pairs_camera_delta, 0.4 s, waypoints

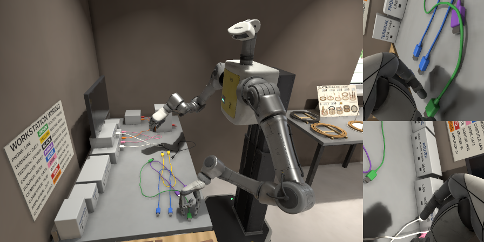R -174 48 1340, -38 64 66, -67 31 -68, 18, tips 15 26 134, 17 75 135, 7 47 80, -11 44 71. L 35 405 916, 0 99 -14, 100 0 1, 19, tips 15 -26 134, 16 -76 135, 7 -47 80, -11 -43 71. Base. Camera 776, 1 -91 -42

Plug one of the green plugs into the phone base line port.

R: position x=+0 y=+0 z=+0 grip=+1 thumb thumb_x=+0 thumb_y=-1 thumb_z=+0 index index_x=+0 index_y=+0 index_z=+0 middle middle_x=+0 middle_y=+0 middle_z=+0 ring ring_x=+0 ring_y=+0 ring_z=-1 | L: position x=+1 y=+8 z=+3 rotation rx=+0.2 ry=+0.0 rz=+0.1 grip=-1 thumb thumb_x=+0 thumb_y=-1 thumb_z=+0 index index_x=+0 index_y=+2 index_z=+0 middle middle_x=+0 middle_y=+0 middle_z=+0 ring ring_x=+0 ring_y=+0 ring_z=-1 | base forward=+0 left=+0 turn_left=+0.0
